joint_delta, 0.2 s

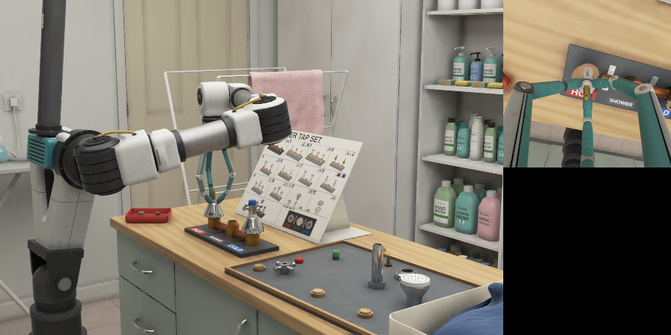R joints 109 21 -90 93 -78 94 1, 491 34 979, 0 0 -100, -32 -95 0, 15, tips 0 -15 199, 11 7 199, -12 8 199. Torso joints 273. Base. Camera -575 -1607 1430, 58 79 -18, 81 -59 -1

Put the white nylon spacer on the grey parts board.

R501499501497501501499485t500514495i480487491m520487491 B500500500
